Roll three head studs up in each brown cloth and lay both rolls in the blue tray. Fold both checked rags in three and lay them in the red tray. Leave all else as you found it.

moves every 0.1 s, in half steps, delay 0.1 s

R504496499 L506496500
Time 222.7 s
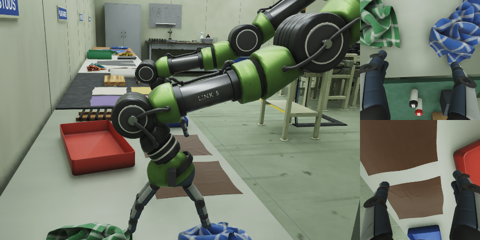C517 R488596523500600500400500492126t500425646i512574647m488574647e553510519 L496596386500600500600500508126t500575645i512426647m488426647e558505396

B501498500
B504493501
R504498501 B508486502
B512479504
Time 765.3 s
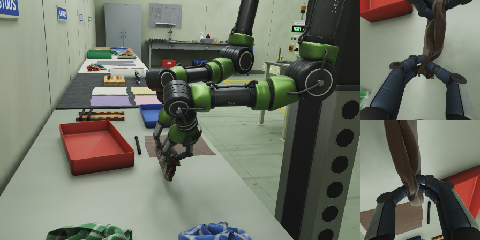C517 R486601500474596495407474475000t500487643i512499643m488499646e553529550 L493598470462585537591528530000t500517643i512505644m488506644e583531451

R504474501494498511500
R504478501495500509500
R504482501496500507500
hold
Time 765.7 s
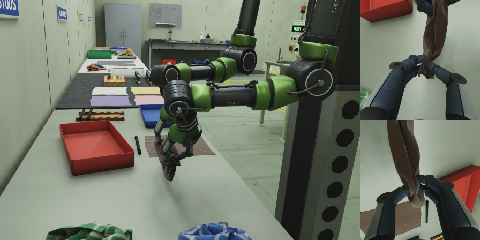C517 R486598500470595493408469475000t500487643i512499643m488499646e555530552 L493598470462585537591528530000t500517643i512505644m488506644e583531451

hold
hold
hold
hold
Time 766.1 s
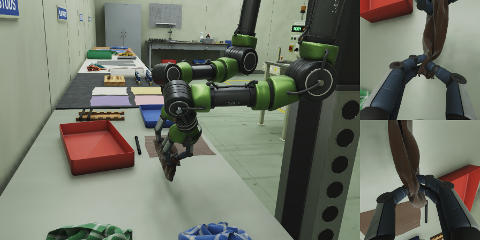C517 R486597500468594492409467475000t500487643i512499643m488499646e556530553 L493598470462585537591528530000t500517643i512505644m488506644e583531451

hold
hold
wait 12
B499492500
B498480500
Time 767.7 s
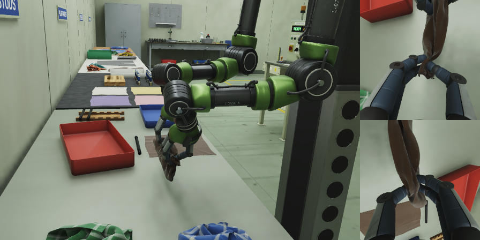C517 R486597500468594492409467475000t500487643i512499643m488499646e556530553 L493598470462585537591528530000t500517643i512505644m488506644e583531451

R503494505 B496470500
B497472499
B498483499
hold
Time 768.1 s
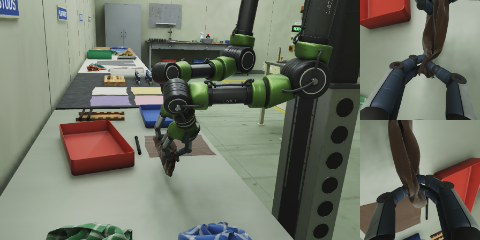C517 R486597510468594492409467475000t500487643i512499643m488499646e556530563 L492598480462585537591528530000t500517643i512505644m488506644e582531461

B500500500
B500500500
B500498501
B499496500
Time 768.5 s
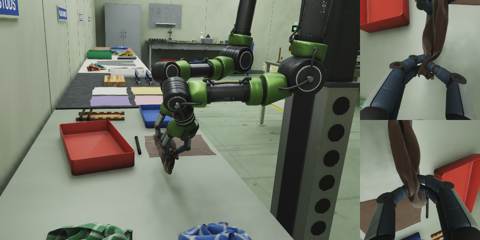C517 R485597511468594492409467475000t500487643i512499643m488499646e555530564 L492598481462585537591528530000t500517643i512505644m488506644e582531463

B499494500
B499493499
B499492500
R501496496 B499491500
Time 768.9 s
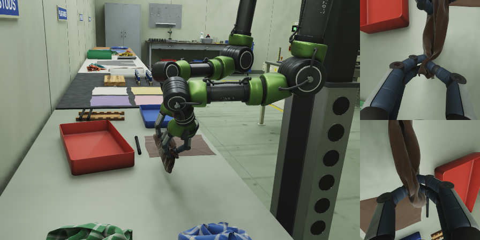C517 R485597514468594492409467475000t500487643i512499643m488498646e555530566 L492598485462585536591528530000t500517643i512505644m488506644e582531465

L502498494 B499491500
B499491500
B499491500
B499490500
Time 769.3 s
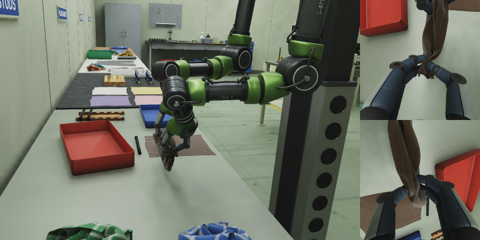C517 R485597517468594492409467475000t500487643i512499643m488499646e555530570 L491598488462585537591528530000t500517643i512505644m488506644e581531469

B499489500
B499489500
B498489500
B498489499
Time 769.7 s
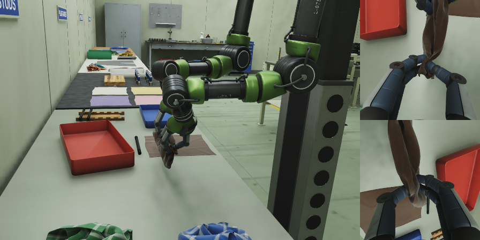C517 R484597522468594492409467475000t500487643i512499643m488499646e554530576 L491598493462585537591528530000t500517643i512505644m488506644e581531474

B499489500
B499489500
B499490500
B499490499
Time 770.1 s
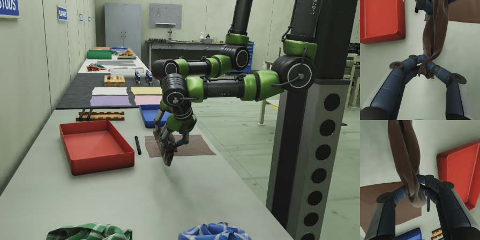C517 R484597526468594492409467475000t500487643i512499643m488499646e554530579 L490598497462585537591528530000t500517643i512505644m488506644e580531478

B499491500
B499491500
B499492500
B499492500
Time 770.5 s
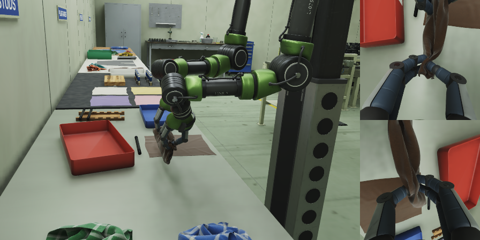C517 R483597530468594492409467475000t500487643i512499643m488499646e553530583 L490598501462585537591528530000t500517643i512505644m488506644e580531482

B499493500
B499494500
B499496500
B500496500
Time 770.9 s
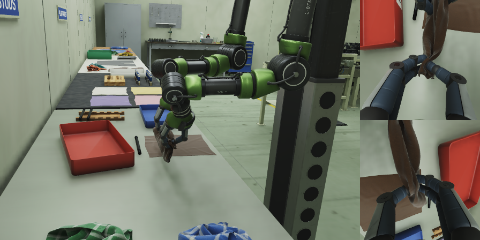C517 R483597533468594492409467475000t500487643i512499643m488498646e553530586 L490598504462585537591528530000t500517643i512505644m488506644e580531485

hold
B500498500
hold
hold
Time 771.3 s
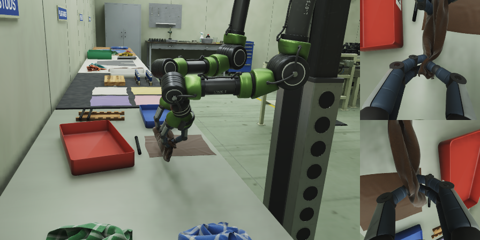C517 R483597535468594492409467475000t500487643i512499643m488499646e553530587 L489598505462585537591528530000t500517643i512505644m488506644e580531486

hold
B500499500
hold
B500498500
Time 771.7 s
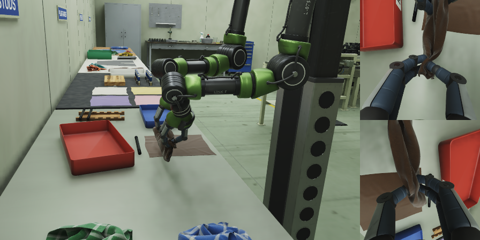C517 R483597535468594492409467475000t500487643i512499643m488499646e553530588 L489598505462585537591528530000t500517643i512505644m488506644e580531486

B499498500
B499497500
B500497500
B500497500
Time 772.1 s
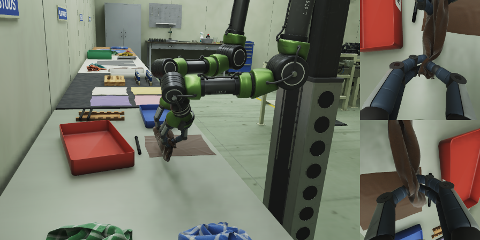C517 R483597536468594492409467475000t500487643i512499643m488499646e553530589 L489598506462585537591528530000t500517643i512505644m488506644e580531487

B500497500
B499496500
B500496500
B499496500
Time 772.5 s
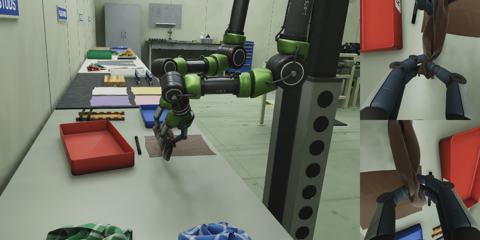C517 R483597537468594492409467475000t500487643i512499643m488499646e553530590 L489598508462585537591528530000t500517643i512505644m488506644e579531489

B500496499
B499495499
B500495500
B499495500
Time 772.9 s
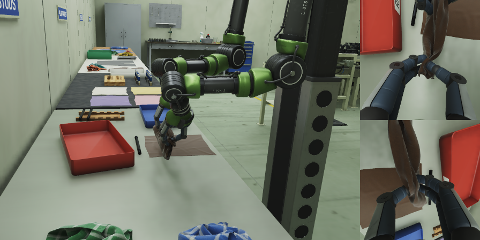C517 R483597539468594492409467475000t500487643i512499643m488499646e553530592 L489598510462585537591528530000t500517643i512505644m488506644e579531490

B499495500
B499495500
B500494500
B500494500
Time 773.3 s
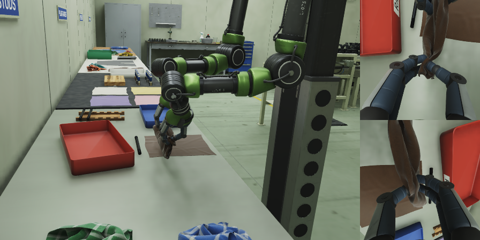C517 R482597541468594492409467475000t500487643i512499643m488499646e552530594 L489598512462585537591528530000t500517643i512505644m488506644e579531493

B499494500
B499495500
B499495500
B500494500
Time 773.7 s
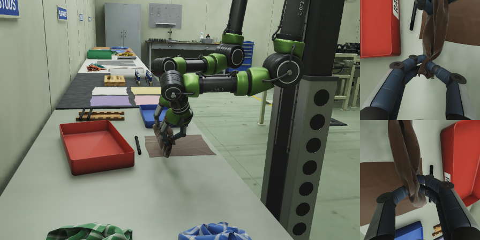C517 R482597544468594492409467475000t500487643i512499643m488498646e552530596 L488598514462585537591528530000t500517643i512505644m488506644e579531495

B499494500
B499494500
B499495500
B500495500
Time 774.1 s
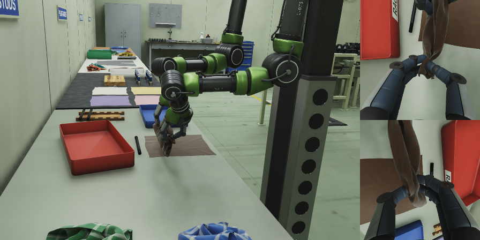C517 R482597546468594492409467475000t500487643i512499643m488499646e552530599 L488598517462585537591528530000t500517643i512505644m488506644e578531498

B500495500
B499495500
B499495500
B499496500
